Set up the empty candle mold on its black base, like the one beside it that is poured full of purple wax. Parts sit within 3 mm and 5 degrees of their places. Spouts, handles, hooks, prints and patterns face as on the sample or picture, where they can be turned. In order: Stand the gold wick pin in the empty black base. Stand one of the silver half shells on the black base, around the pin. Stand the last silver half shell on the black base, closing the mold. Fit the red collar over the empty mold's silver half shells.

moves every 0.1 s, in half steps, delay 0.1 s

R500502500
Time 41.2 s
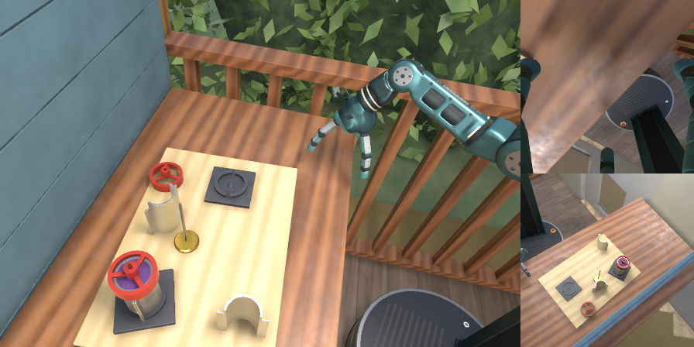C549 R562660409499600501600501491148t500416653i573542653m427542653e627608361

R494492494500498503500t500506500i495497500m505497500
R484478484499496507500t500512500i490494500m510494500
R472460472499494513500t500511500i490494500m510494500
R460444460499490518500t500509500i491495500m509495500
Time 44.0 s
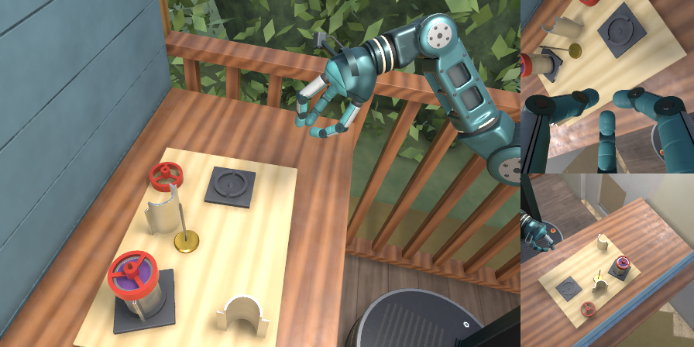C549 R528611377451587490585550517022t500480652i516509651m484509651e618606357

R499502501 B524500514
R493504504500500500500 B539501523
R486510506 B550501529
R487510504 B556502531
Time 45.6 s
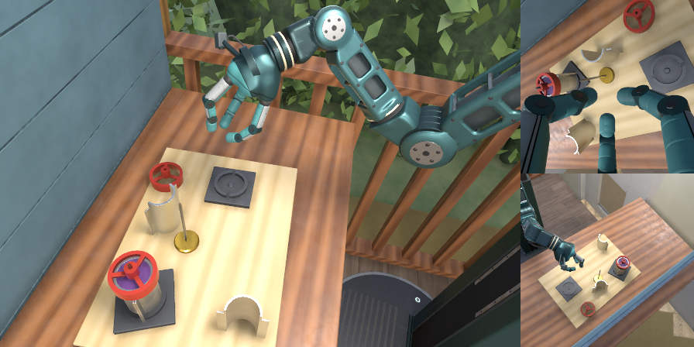C549 R488611372453587483582550530026t500479653i519511652m481511652e580606365

hold
R496508487500498500500
R486518472500496500500
R477526458500494500500
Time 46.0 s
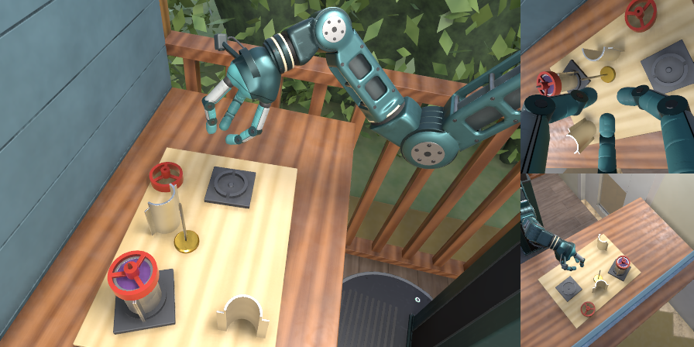C549 R488612370453587482581550530026t500479653i519511652m481511652e580606365

R472530449500492500500
R473532445501490501500
R476530445501492501500
R480526455499494501500
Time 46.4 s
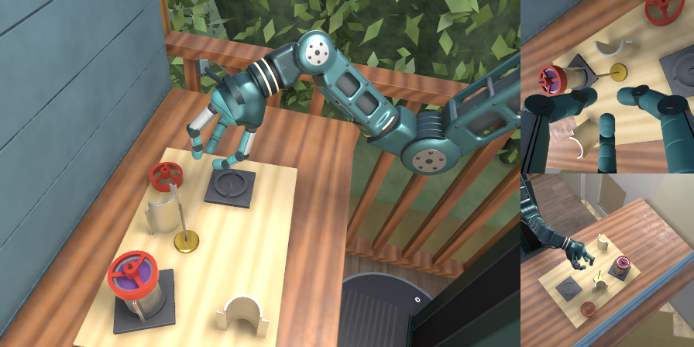C549 R482618359455587480579550536026t500479653i519511652m481511652e579607361

R484520467499494501500
R490512482
hold
hold
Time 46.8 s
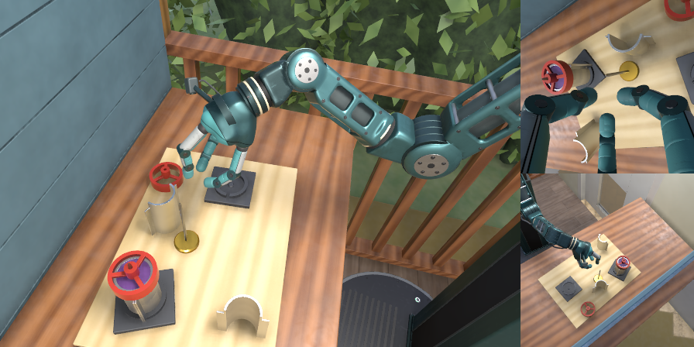C549 R479621353455587478578550538026t500479653i519511652m481511652e578606359

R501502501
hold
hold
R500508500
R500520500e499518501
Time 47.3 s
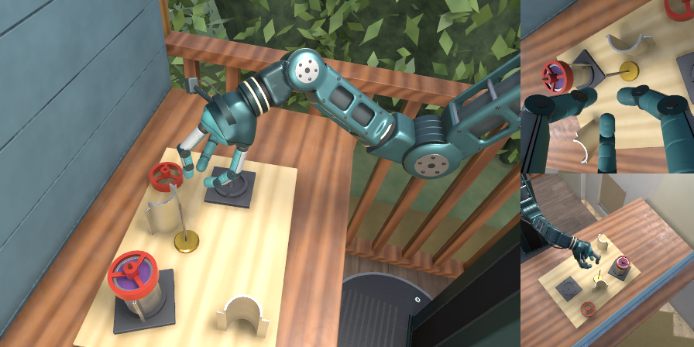C549 R479621353455586478578550538026t500479653i519511652m481511652e578606359

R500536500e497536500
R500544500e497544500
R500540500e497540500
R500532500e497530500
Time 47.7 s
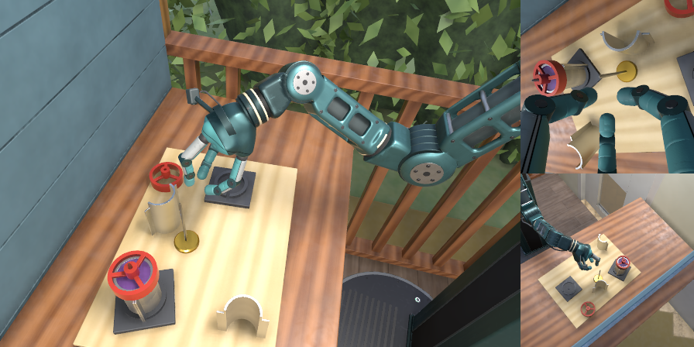C549 R479628353455586478578550538026t500479653i519511652m481511652e578613359

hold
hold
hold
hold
